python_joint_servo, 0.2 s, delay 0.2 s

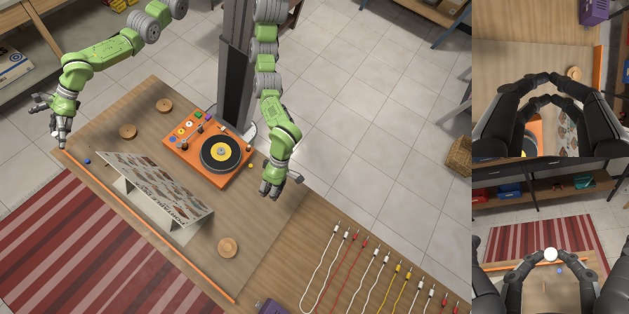R joints -7 44 32 29 155 64 -92, 864 -131 303, 77 -1 -64, -8 -99 -8, 126, tips 18 -98 131, 18 104 128, -18 17 150, -18 -16 149. L joints 41 15 61 43 142 116 -79, 543 591 272, 32 27 -91, 94 -4 32, 0, tips 19 5 146, 18 -8 146, -18 -5 146, -18 8 145. Torso joints 826. Base. Camera 873 590 1114, -39 -19 -90, -61 78 10
right.servo_j([-0.118, 0.764, 0.551, 0.511, 2.710, 1.120, -1.613])
right.gripper.move(0.126)
right.move_thumb(0.018, -0.098, 0.131)
right.move_index(0.018, 0.104, 0.128)
right.move_middle(-0.018, 0.017, 0.150)
right.move_ring(-0.018, -0.016, 0.149)
left.servo_j([0.712, 0.262, 1.066, 0.753, 2.479, 2.022, -1.376])
left.gripper.move(0.000)
left.move_thumb(0.019, 0.005, 0.146)
left.move_index(0.018, -0.008, 0.146)
left.move_middle(-0.018, -0.005, 0.146)
left.move_ring(-0.018, 0.008, 0.145)
torso.move(0.826)
base.move(0.000, 0.000, 0.000)

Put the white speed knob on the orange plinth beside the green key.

right.servo_j([-0.109, 0.760, 0.554, 0.514, 2.718, 1.121, -1.619])
right.move_index(0.018, 0.104, 0.127)
right.move_middle(-0.018, 0.007, 0.147)
right.move_ring(-0.018, -0.007, 0.146)
left.servo_j([0.704, 0.248, 1.081, 0.762, 2.470, 2.032, -1.376])
left.move_thumb(0.019, 0.002, 0.144)
left.move_index(0.018, -0.004, 0.145)
left.move_middle(-0.018, -0.001, 0.144)
left.move_ring(-0.018, 0.004, 0.144)
base.move(0.000, 0.001, 0.000)
